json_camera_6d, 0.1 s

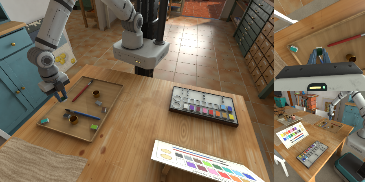R -365 34 682, -2 72 70, 58 -56 59, 19. Camera 574, 1 -72 -70
{"arm": {"position": [-0.365, 0.034, 0.682], "rotation": [-0.816, -0.412, 0.406, 0.578, -0.561, 0.593], "gripper": 0.019}}

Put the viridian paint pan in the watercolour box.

{"arm": {"position": [-0.311, 0.033, 0.681], "rotation": [-0.761, -0.455, 0.462, 0.648, -0.527, 0.549], "gripper": 0.017}}
